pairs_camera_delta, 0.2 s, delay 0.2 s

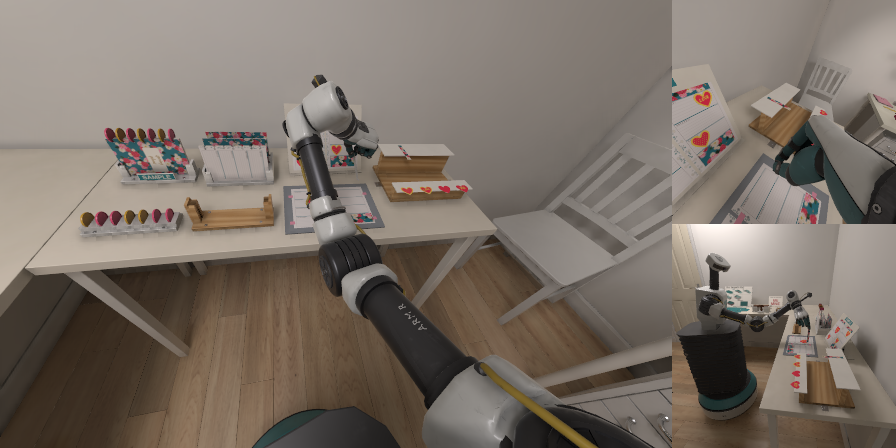R 56 -203 660, -10 36 93, 93 -29 21, 0, tips 15 36 125, 17 47 124, 6 44 68, -10 41 60, -21 40 55. Base. Head -26 34. Camera 1262, 9 -69 -71

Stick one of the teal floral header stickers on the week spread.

position x=-24 y=+16 z=-4 rotation rx=+6.9 ry=+14.1 rz=+8.0 thumb thumb_x=+1 thumb_y=+6 thumb_z=-2 index index_x=+0 index_y=-2 index_z=-1 middle middle_x=+0 middle_y=+0 middle_z=-1 ring ring_x=+0 ring_y=+0 ring_z=+0 little little_x=+0 little_y=+0 little_z=+0 | base forward=+0 left=+0 turn_left=+0.0 | head pan=+0.1 tilt=+0.0
